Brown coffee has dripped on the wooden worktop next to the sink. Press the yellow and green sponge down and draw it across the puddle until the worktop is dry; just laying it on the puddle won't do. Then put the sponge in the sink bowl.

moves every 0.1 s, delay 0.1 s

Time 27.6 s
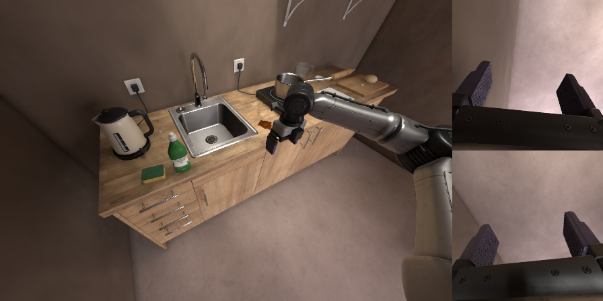C548 R551603350500600500588500547094e622568311 L361603250500600500588500547094e436524253

hold
B503500500
B512500500
B523500500
B534500500
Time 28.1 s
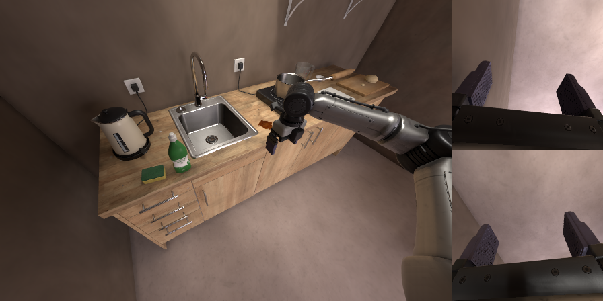C548 R551603350500600500588500547094e622568310 L361603250500600500588500547094e436524253

B544500500
B553500500
B559500500
B562500500
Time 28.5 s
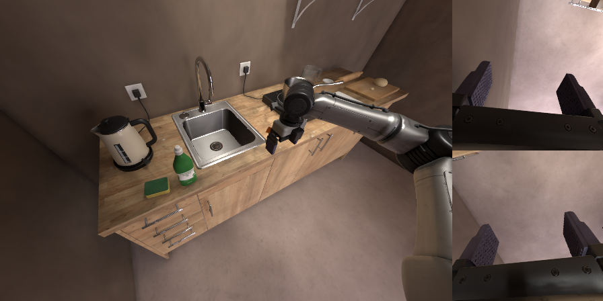C548 R551603350500600500588500547094e623568308 L361603250500600500588500547094e437524251

B564500500
B564500500
B563499500
B558499499
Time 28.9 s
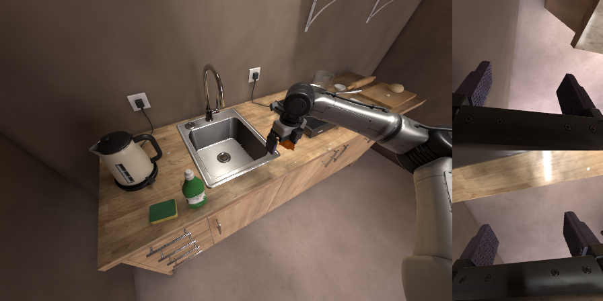C548 R551603350500600500588500547094e623568308 L361603250500600500588500547094e437524250

B551501499
B543501500
B534499500
B524499500
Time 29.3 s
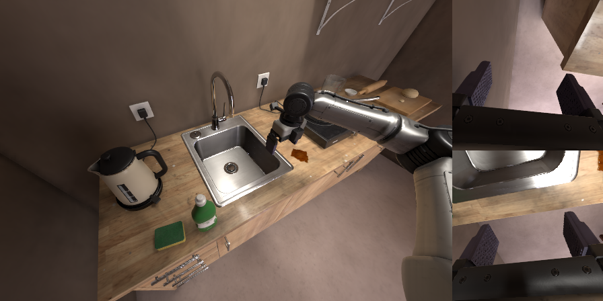C547 R551603350500600500588500547094e623568309 L361602250500600500588500547094e437524252

B513500500
hold
hold
hold
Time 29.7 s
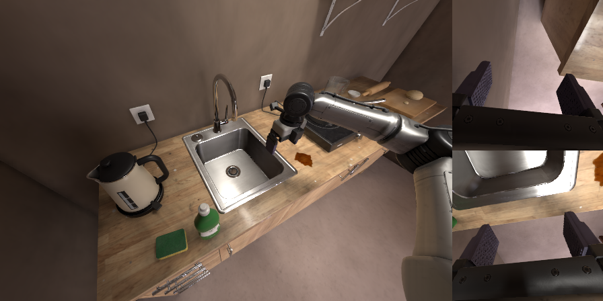C548 R551603350500600500588500547094e622568311 L361602250500600500588500547094e436524254

hold
hold
hold
hold
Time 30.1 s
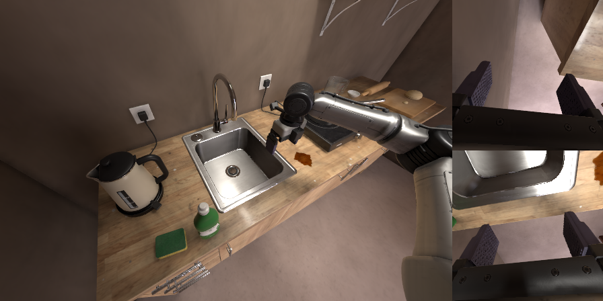C548 R551603350500600500588500547094e622568311 L361603250500600500588500547094e436524253

R487496490500506500500
R472492480500512500500
R463490474500516500500
R459489470500518500500
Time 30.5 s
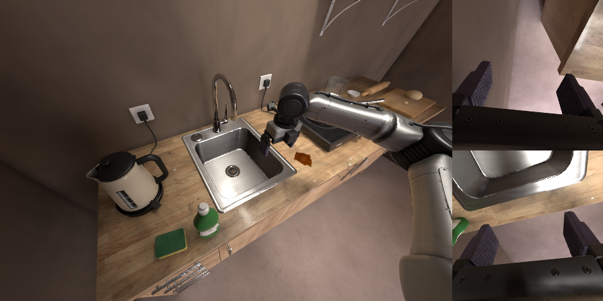C548 R543601345500600500593500536094e619567313 L361603250500600500588500547094e436524253

R458488468500518500500e471489515
R458488469500519500500e469485514
R457487469499519500500
R457488469499519500500
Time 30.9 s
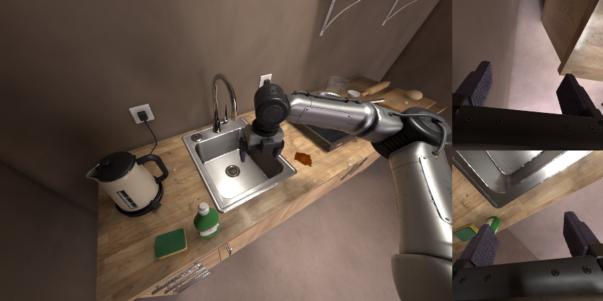C548 R524595331501600501600499508094e606562319 L361603250500600500588500547094e436524254

R457489469500519501500
R458490468500519501500
R458490468500519500500
R456491468500519500500e452481504
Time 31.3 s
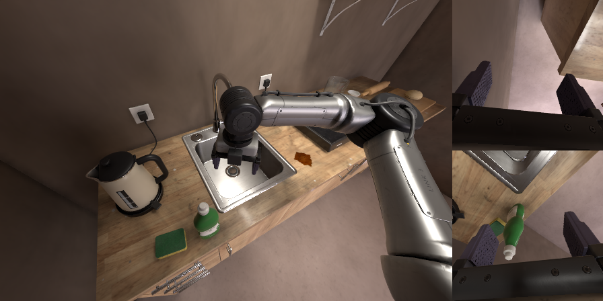C548 R505590317500600500598500479094e588556324 L361602250500600500588500547094e436524253

R456493469500518501500
R457494469500518501500
R457496468499519500500
R456498468500519500500
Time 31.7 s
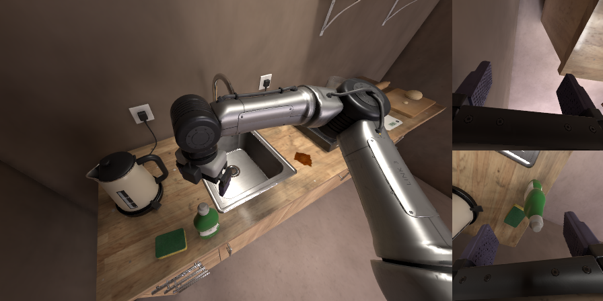C548 R486587302500600500588500453094e567549325 L361603250500600500588500547094e436524253

R457501468500519501500
R458506468500519501500
R460516471500519500500e455496487
R464525473500518500500e460486482
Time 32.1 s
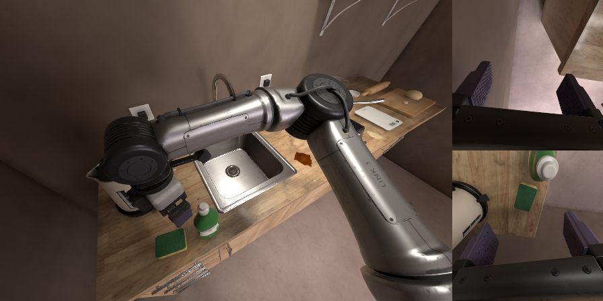C548 R467589288501600500570500429094e545545321 L361603250500600500588500547094e436524253

R476531481500514501500e472458472
R487533490500512501500e479441462
R492533496500511501500e478449458
R495540499500507501500e476475469
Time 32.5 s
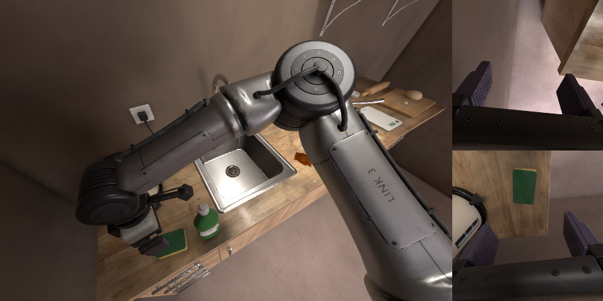C547 R457603281501600500553500415094e530530309 L361603250500600500588500547094e436524253

R498548500e475498482
R500553500e473509488
R500553500e472513489
R500544500e476513490
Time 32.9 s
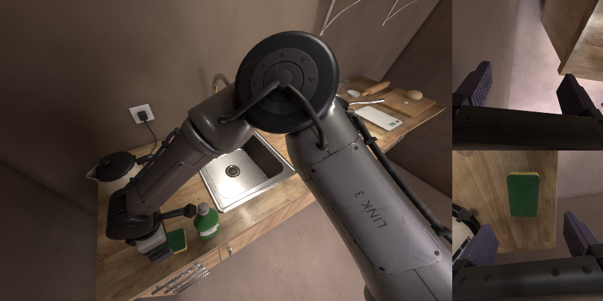C548 R456625280501600500550500413094e518526299 L361602250500600500588500547094e436524253

R500532500e482511492
R501518501e490506495
hold
hold
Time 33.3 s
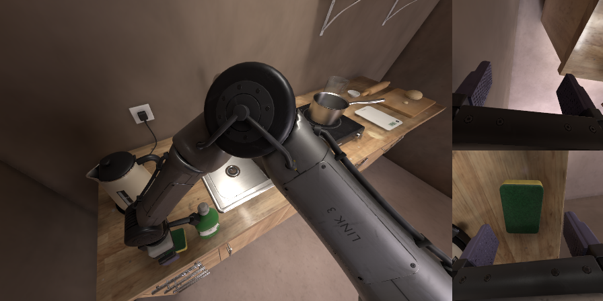C548 R456637281500600500550500413094e510531296 L361603250500600500588500547094e436524254

hold
R499512501500500500490
R499524502e488514498
R500529501e485516496
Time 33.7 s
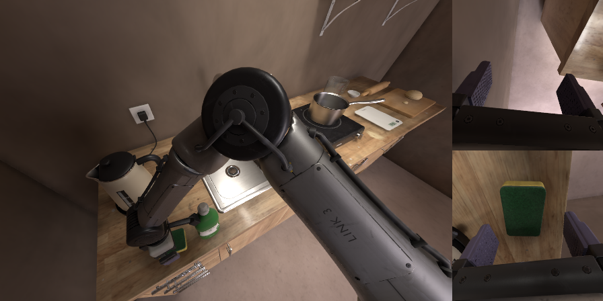C548 R456640281500600500550500413094e509532296 L361602250500600500588500547094e436524253

R499526501e487514496
R499521502e490512497
R500515502e493509498
R500508500
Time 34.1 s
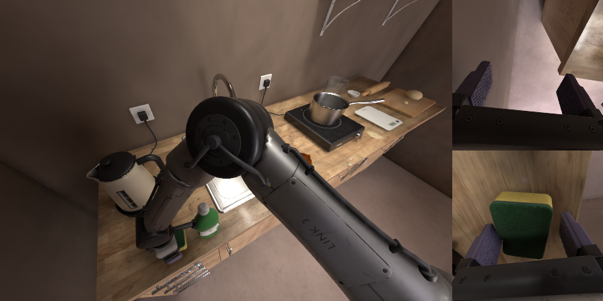C548 R456651282500600500550500413084e504538294 L361603250500600500588500547094e436524253

R500503499
hold
R501501499500500500461
hold
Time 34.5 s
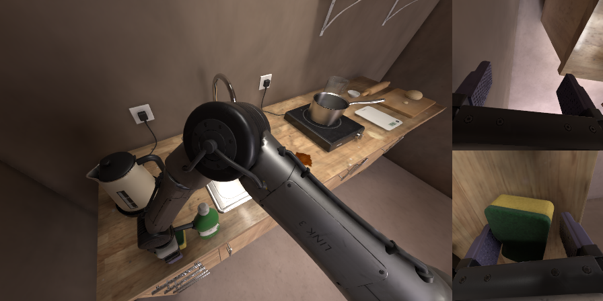C548 R456652282500600500550500413084e503540294 L361603250500600500588500547094e436524253

hold
hold
hold
hold
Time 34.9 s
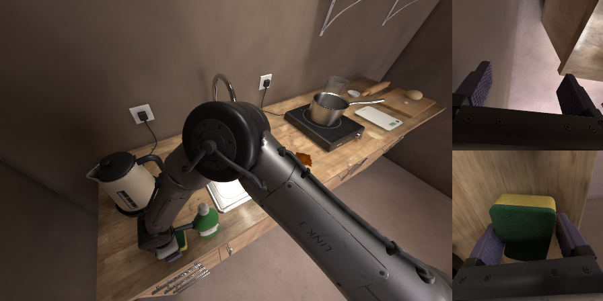C547 R456652282500600501550501413070e502539293 L361603250500600500588500547094e436524253

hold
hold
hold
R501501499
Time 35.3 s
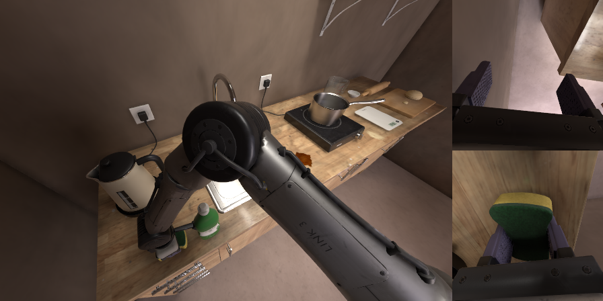C547 R456652282500600501550501413047e502539293 L361603250500600500588500547094e436524253

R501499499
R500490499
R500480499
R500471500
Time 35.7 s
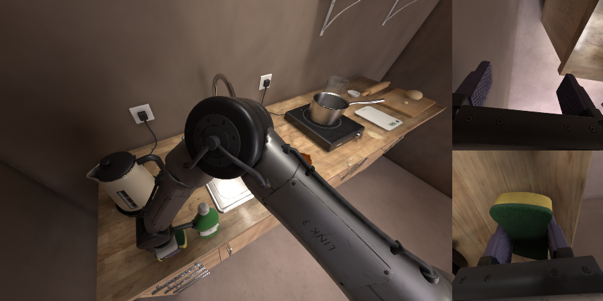C548 R456648282500600501550501413047e503538294 L361603250500600500588500547094e436524254

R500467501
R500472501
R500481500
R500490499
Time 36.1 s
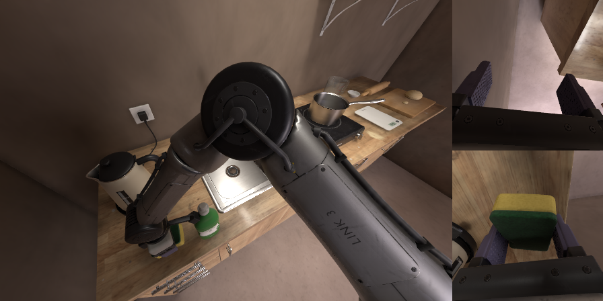C548 R456636282500600501550501413064e509530294 L361603250500600500588500547094e436524253

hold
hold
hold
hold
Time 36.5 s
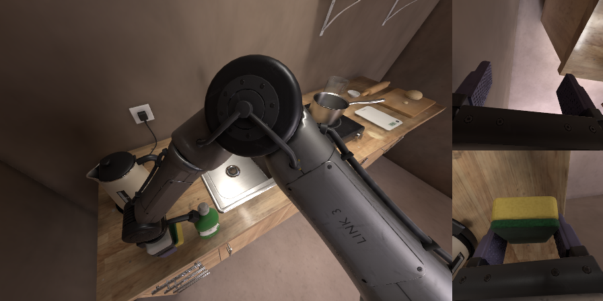C548 R456634282500600500550500413067e510529295 L361603250500600500588500547094e436524253

hold
hold
hold
hold
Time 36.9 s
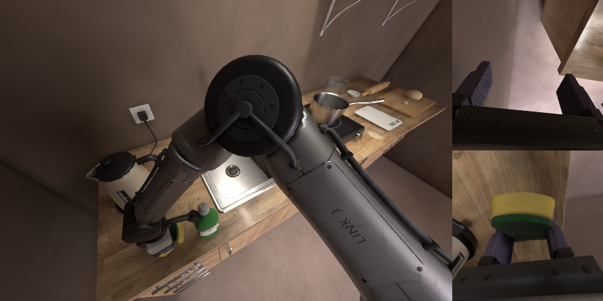C548 R456634282500600500550500413047e510529295 L361603250500600500588500547094e436524253

R497507499499500500500
R494515497
R493518496e487511495
R493517496500500500538
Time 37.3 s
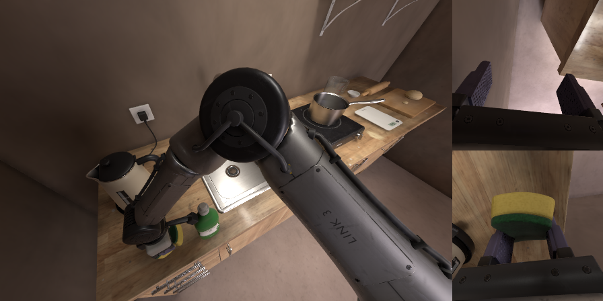C548 R454640281500600499550500413046e507533294 L361603250500600500588500547094e436524253

R496514497
R498510499
R499508500
R499507500
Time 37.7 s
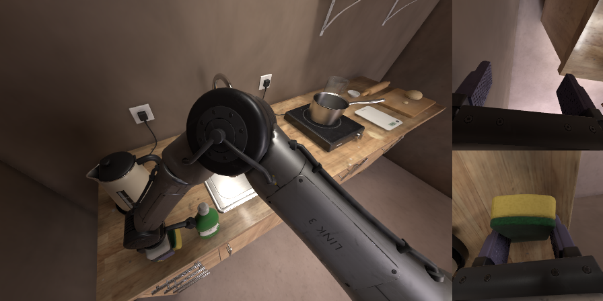C548 R453644280500600499550499413061e504536293 L361603250500600500588500547094e436524253

R500505500
R500504500
R500503500
hold
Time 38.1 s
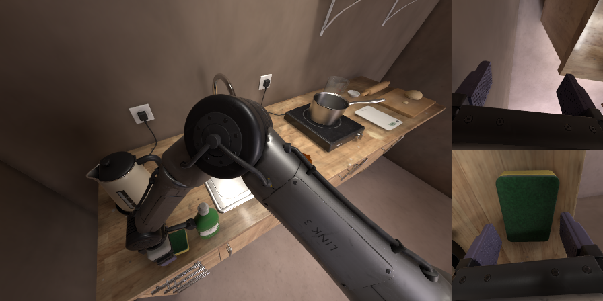C548 R452647280500600499550499413084e503538293 L361603250500600500588500547094e436524253

hold
R505504502
R510508503501500500500
R511510503
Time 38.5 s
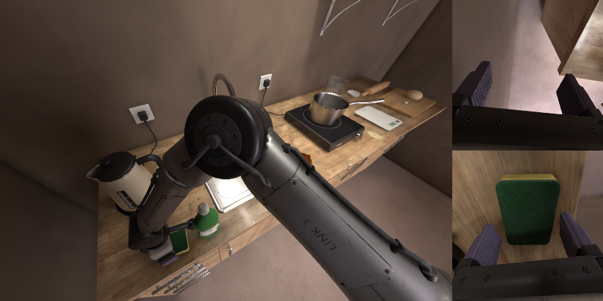C548 R454648281500600500550500413084e503538294 L361603250500600500588500547094e436524253

R509510503e498500498
R505507502
R501504500
hold
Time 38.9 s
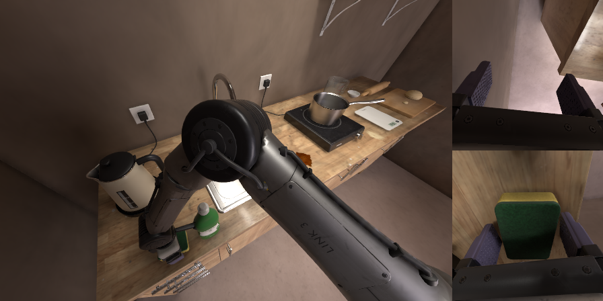C548 R457652282500600500550500413084e502538293 L361603250500600500588500547094e436524253

hold
R500500500500500500461
hold
hold
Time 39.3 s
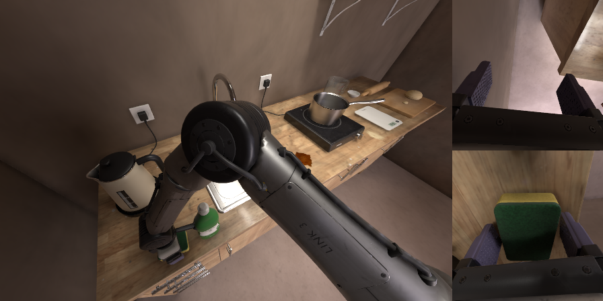C548 R457652282500600500550500413084e502539293 L361603250500600500588500547094e436524253

hold
hold
hold
hold
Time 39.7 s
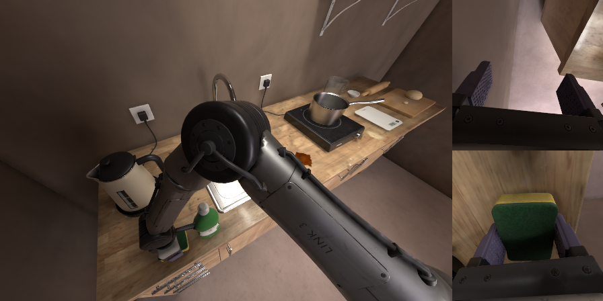C548 R457652281500600500550500413062e502539293 L361603250500600500588500547094e436524253

hold
hold
hold
R500499500
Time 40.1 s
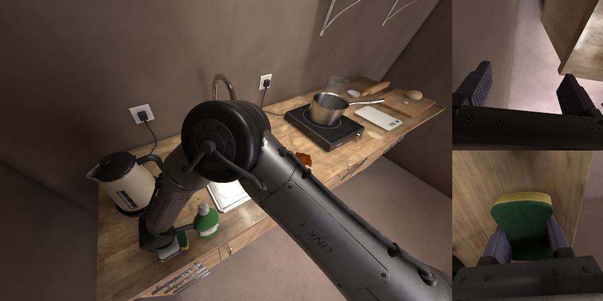C548 R457652281500600500550500413047e502539293 L361603250500600500588500547094e436524253

R500490500
R500479500
R500470501
R500467500
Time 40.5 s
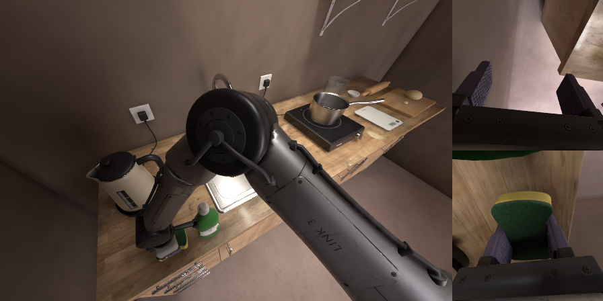C548 R457645281500600500550500413047e504535293 L361603250500600500588500547094e436524253

R500472500
R500481500
R500490500
hold
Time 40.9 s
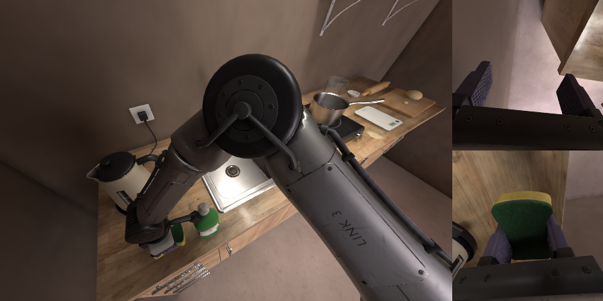C548 R457635282500600500550500413047e510528294 L361603250500600500588500547094e436524253

hold
hold
R500484500e507489497
R500466500e515480497
